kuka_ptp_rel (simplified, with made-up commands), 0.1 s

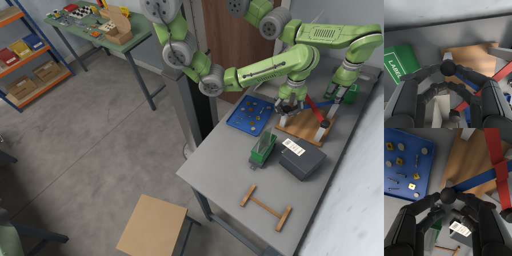R joints -31 4 19 89 120 148 128, 434 10 134, 0 0 -100, 92 38 0, 27, tips 19 -21 147, 18 22 147, -18 12 144, -18 -13 144. L joints -2 2 53 43 138 123 -137, 555 184 133, 0 0 -100, -11 -99 0, 26, tips 19 21 146, 18 -21 146, -18 -6 142, -18 6 142. Torso joints 823. Base. Camera 601 -597 817, -51 36 -78, 74 65 -18

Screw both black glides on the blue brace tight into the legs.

R: PTP_REL {A1 -0.21, A2 0.20, A3 -1.48, A4 1.65, A5 -0.70, A6 0.86, A7 10.90}
R: GRIP(11.2)
R: SET_thumb({thumb_x 0.0, thumb_y 1.1, thumb_z -1.1})
R: SET_index({index_x 0.0, index_y -1.9, index_z -1.1})
R: SET_middle({middle_x 0.0, middle_y -2.0, middle_z -1.1})
R: SET_ring({ring_x 0.0, ring_y 1.8, ring_z -1.1})
L: PTP_REL {A1 0.38, A2 0.08, A3 1.04, A4 -1.73, A5 0.57, A6 -0.94, A7 -11.21}
L: GRIP(11.1)
L: SET_index({index_x 1.0, index_y 1.1, index_z -1.1})
L: SET_middle({middle_x 0.0, middle_y 1.7, middle_z -0.9})
L: SET_ring({ring_x 0.0, ring_y -1.0, ring_z -1.0})
